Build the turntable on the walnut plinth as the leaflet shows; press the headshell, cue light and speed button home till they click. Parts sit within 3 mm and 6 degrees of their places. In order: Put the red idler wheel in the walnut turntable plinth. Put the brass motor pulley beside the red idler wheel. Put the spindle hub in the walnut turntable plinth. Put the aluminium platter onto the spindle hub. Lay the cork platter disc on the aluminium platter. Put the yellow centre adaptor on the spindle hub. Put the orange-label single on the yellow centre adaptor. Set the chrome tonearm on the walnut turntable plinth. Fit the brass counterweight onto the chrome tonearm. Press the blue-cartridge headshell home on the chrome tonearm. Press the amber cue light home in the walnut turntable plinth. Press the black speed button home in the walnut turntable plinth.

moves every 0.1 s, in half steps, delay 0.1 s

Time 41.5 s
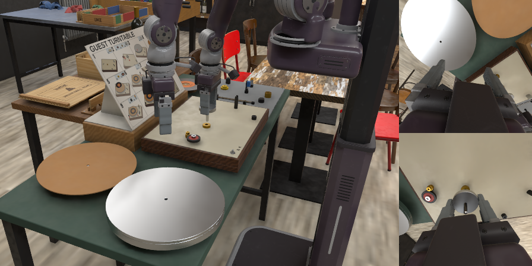C527 R511622532499600499538501593057e542505547 L479601459499600500478499597094e506480468

hold
R502498499
hold
hold
hold
R501506504
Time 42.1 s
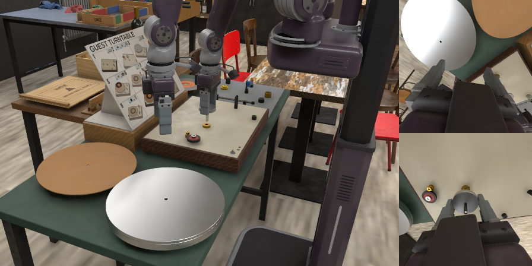C527 R511622531499600499538501593057e542505547 L479601459499600500478499597094e506480468

R501516504
R501520502
R501516502
hold
R504500501
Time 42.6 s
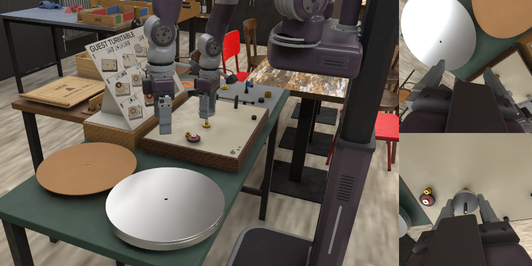C527 R510627532499600499538501593057e541509547 L479601459499600500478499597094e506480468

hold
hold
hold
R502518501
R502538501
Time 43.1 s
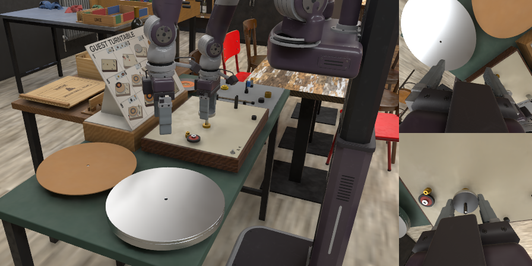C527 R511627532499600499538501593057e541509547 L479601459499600500478499597094e506480468

R502540501
R502530501
R502516501
hold
R502500501
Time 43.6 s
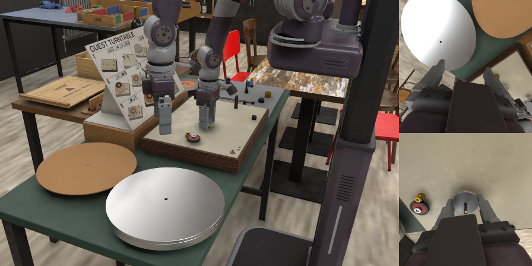C527 R510635532499600499538501593057e539517546 L479601459499600500478499597094e506480468

hold
hold
R502502501500500500513
hold
hold
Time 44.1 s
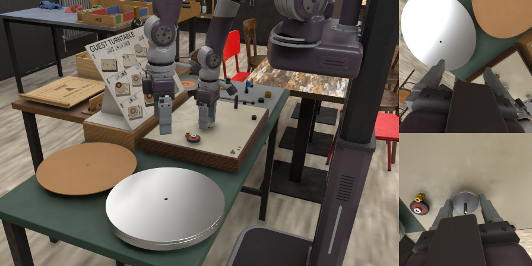C527 R511636532499600499538501593070e539517546 L479601459499600500478499597094e506480468

hold
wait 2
R502472501500500500508 L499504525504506501484
R502444506 L495512552511510501500
R497424526499500502500 L492518578515516500500
R492418548497500505500 L491522595518520499500
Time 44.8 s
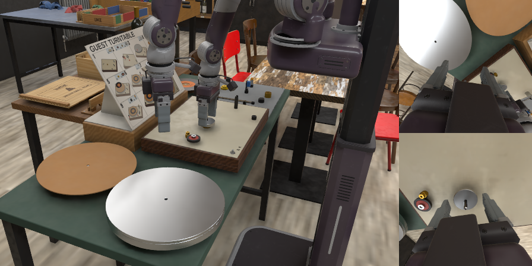C527 R510628533499600499537501593078e541507549 L478604466500600506483494598078e503482472

R488430571498500509500 L489524603520520498500
R485448588499502511500e514454561 L486524607521522500500e484520524
R482472599501502510500 L486526607523522499500
R482490606502502508500 L486526605523522499500
R480498608504502505500 L488526604523522499500
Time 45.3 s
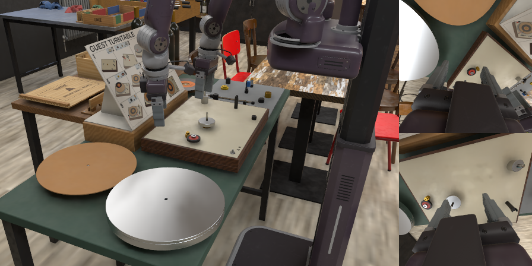C527 R506615552491600497538506592078e543497562 L474610491504598521500479598078e498489482

R481498610504502505500 L488524606523522499500
R483498610503502503500 L488524606523520499500
R485498609 L488524606523520501500
R486498598498502499500 L489522602521520502500
R488498585489500499500 L491520595521520500500
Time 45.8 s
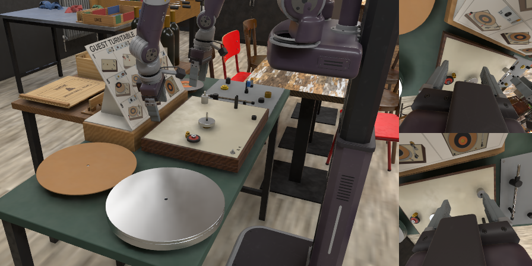C527 R501614581487599498539506592078e542497580 L470618520511592538519460590078e493501495

R492500569477498501500 L491518582519518501500
R494500550470498503500 L492516565515514500500
R493496538467498508500 L495512547511510501500
R491494534466496510500 L499510532509506502500
R491494534464496511500 L500506515
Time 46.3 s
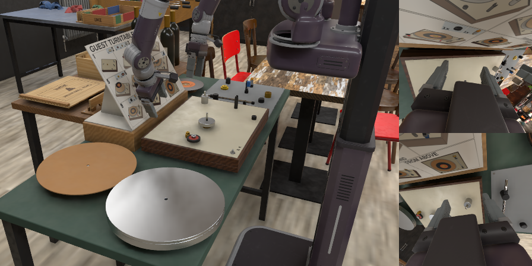C527 R498614598486596477537527589078e543503597 L468623540519586548532449580078e491513504

R492494536466498510500
R493496533473500508500
R494496527485500507500
R498498515493500504500
R501498504
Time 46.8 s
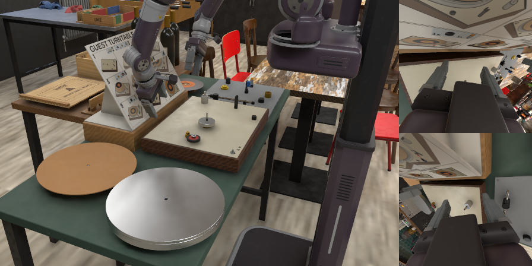C527 R495613607480585452532552579078e545512611 L468624542519585549533447578078e490514505

hold
L502498499
hold
hold
B499502500
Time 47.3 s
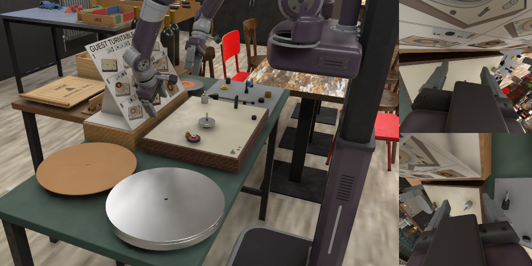C527 R495613608479585451532553578078e546513612 L468624542519585550533447578078e490514505

B495508500
B489516500
B484525500
B479533500
B474540500
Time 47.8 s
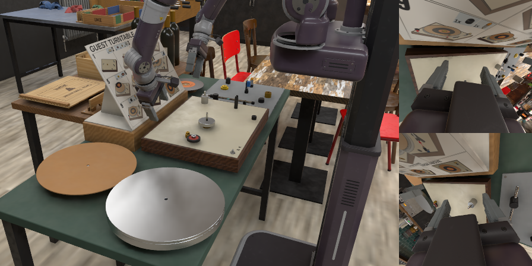C527 R497614599479584451532554578078e547512604 L470624533519585549533447579078e492514497

B470545500
B467551500
B466553500
B463556501
B463556501
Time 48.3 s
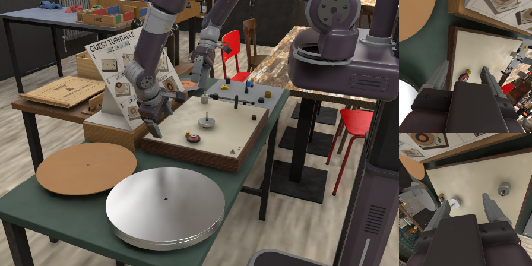C527 R503613563479585451532553579078e554513567 L476624497519585550533447578078e499514461

B463557500
B465555500
B468550500
B469547500
B473541500
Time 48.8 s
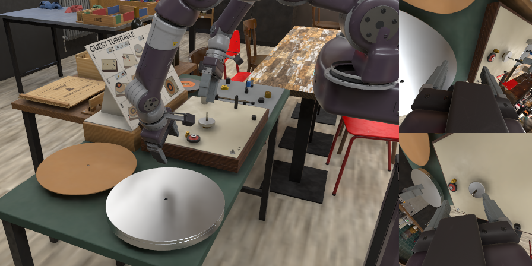C527 R509613532479585451532553579078e559513540 L482624466519585550532447578078e504515433

B478534500
B484525500
B489518500
B494509500
B498506500
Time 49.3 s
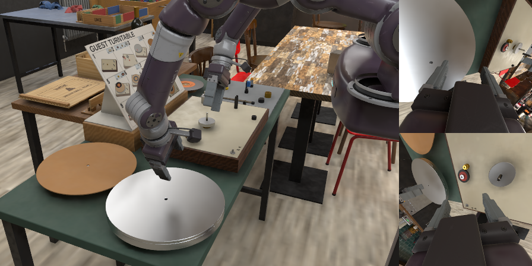C527 R512613515479585451532553579078e563513520 L486624449519585550532447578078e508515413

B499514500
B499528500
B498541500
B498552500
B497558500
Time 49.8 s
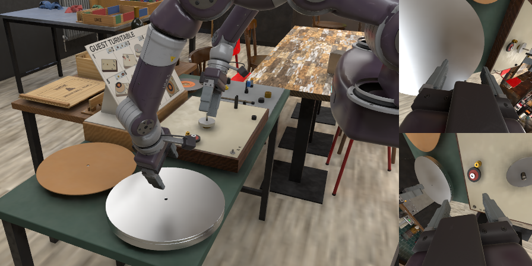C527 R508613502479584451532554578078e560513508 L481624436519585549533447579078e505515401

B497560500
B497558500
B497554500
B498544500
B499534500
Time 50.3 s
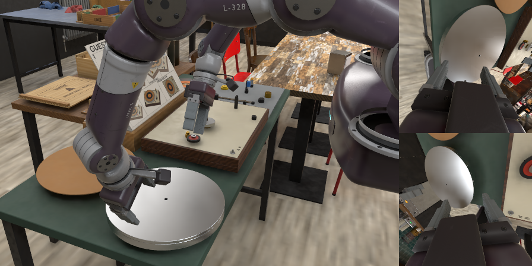C527 R497613470479585451532553579078e548513475 L470624404519585550532447578078e493514368

B499520500
hold
hold
hold
hold
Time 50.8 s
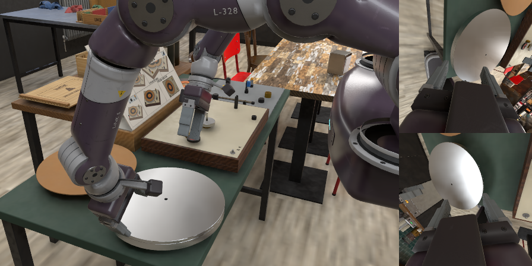C527 R496614466479585451532553578078e546513470 L469624400519585549533447578078e491514363

hold
hold
hold
hold
hold
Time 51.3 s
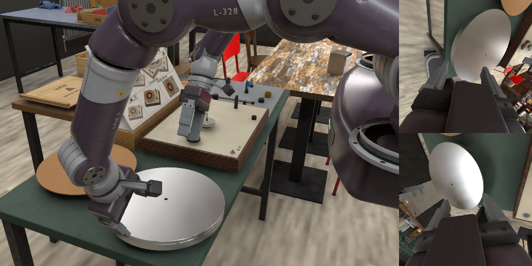C527 R495613465479585451532553579078e546513470 L468624400519585550532447578078e491514363

hold
R504516499 L504510499
R503538497 L504524499
R504560499 L504538501
R504574501 L505546503
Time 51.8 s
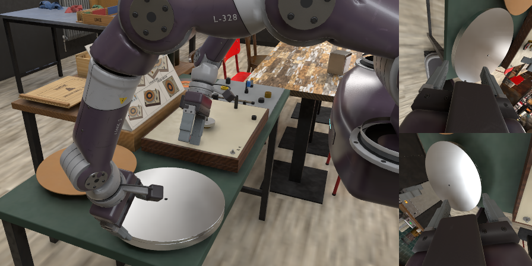C527 R496619466479585451532553579078e545516470 L469628400519585550532447578078e491517363

R506576498 L508546506
R505572494 L509542508498498501500
R501560489 L510536512
R499548484 L510530514500500500500
R496538480 L508526514
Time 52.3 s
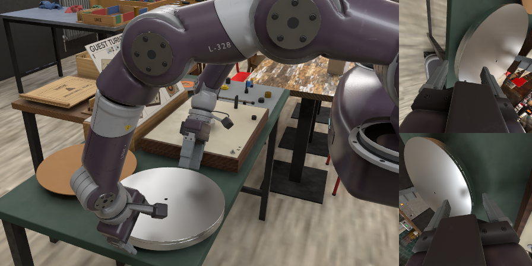C527 R496638464480585451532553578078e544533471 L471639403519585549532448579078e491528365

R495526483 L505520511
R497512490 L504510505
R501504496
hold
hold
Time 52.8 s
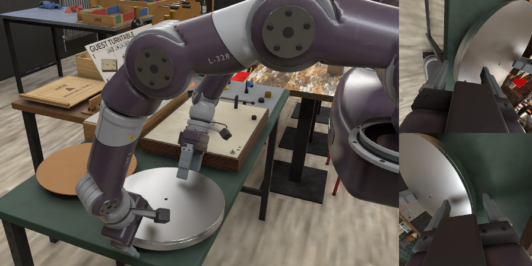C527 R495644461479585451532553579078e543539469 L471643405519585549532447579078e491533367

hold
R501498496500500500477 L505498503500500500477
R498498492 L507496504501498502500
R497496490 L508496506
R497500490 L507496510
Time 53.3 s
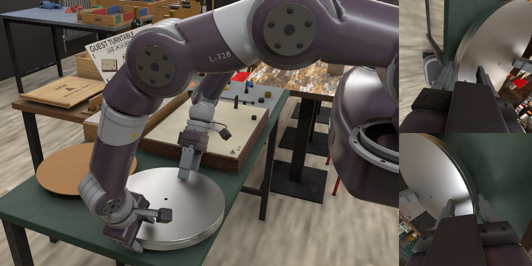C527 R494643461479585451532553579057e542539469 L472643405518585549532448579057e492532367

R497500489 L506496513
R496500487 L508496514
L508494514502502499507
R498498486499500502507
R498498486
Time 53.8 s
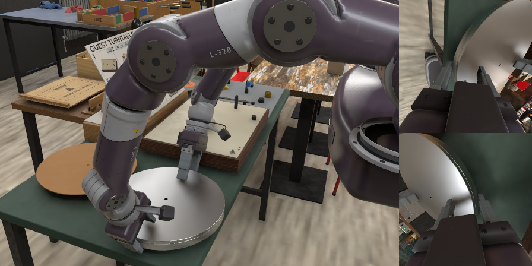C527 R494643460479585452532552579059e542539468 L472643405517587547532451581060e492531369

R498498486498500501500
hold
hold
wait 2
R498484486 L508480512
R498468486 L508464512
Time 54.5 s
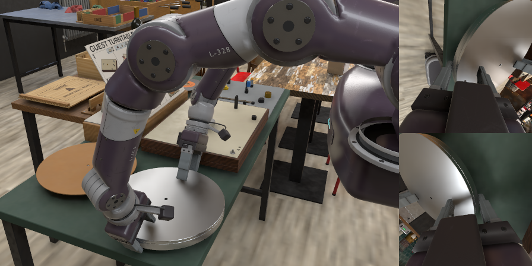C527 R494643460480586453532552579060e542538468 L472643405517587547532451581060e492530369

R498454488 L507452510
R500452487 L509450510
R498450486 L507448510
R498450486 L507448510
R497450489 L508448512
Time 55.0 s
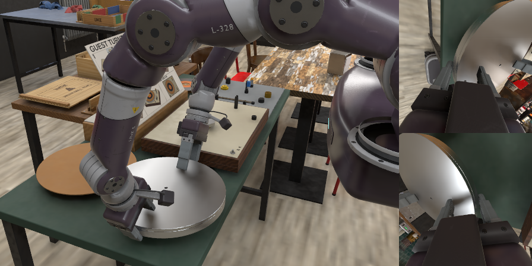C527 R494634460479586453533551579060e542529468 L472634405516587547532451581060e492521369

R497450489 L508448512
R498450488 L508448512
R498452488 L508448512
R498456488 L507452510
R498462486 L507460510
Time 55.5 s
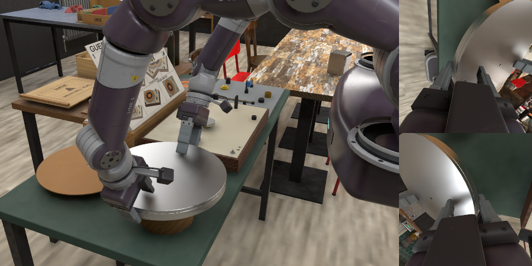C527 R494622460479586453533552579061e544518467 L472622405516587547532451581060e494510368

R498476486 L507474510
hold
hold
hold
hold
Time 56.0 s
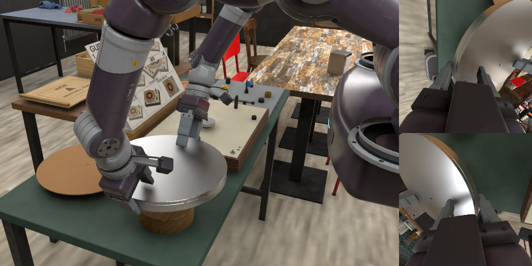C527 R494618460479586453533552579061e544514467 L472617405517587547532450581060e495506368

B500499500
B499489500
B497474500
L512492519506500498500 B495461500
B494457499
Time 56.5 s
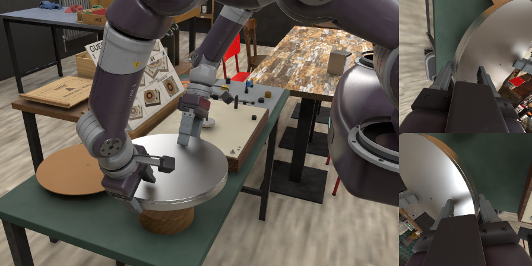C527 R495617463480586453533551580061e547514471 L474618408517586547532450580061e498506372

B495461499
B497475499
B499489500
B502488500
B505475500
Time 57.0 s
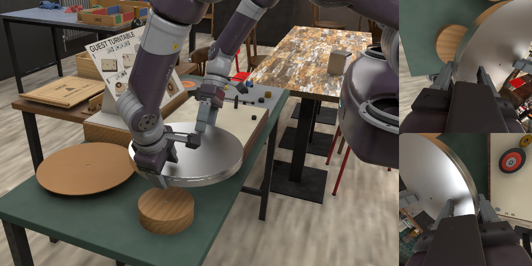C527 R506618481479585452533552579061e555514486 L484617426516587546532451581060e505506387

B508460500
B510449500
B510445500
B510448500
B509455500
